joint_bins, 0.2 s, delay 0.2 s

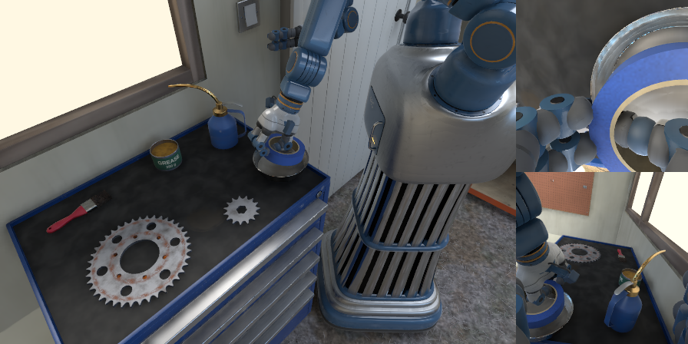R joints 4 45 -13 145 -57 -84 65, 413 -51 247, 69 72 -7, 72 -68 12, 115, tips 0 -72 116, 15 70 117, -15 70 117. L joints -51 74 -58 121 125 19 -73, 481 166 89, 41 20 -89, -80 -40 -46, 11, tips 0 18 108, 15 -15 108, -15 -15 107. Torso joints 401. Camera 453 798 618, 7 -72 -70, -100 -4 -5

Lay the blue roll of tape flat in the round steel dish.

128 129 128 128 128 128 128 255 128 128 128 128 128 128 128 128 128 132 132 132 125 139 128 119 0 128 128 128 128 128 128 128 128 128 129
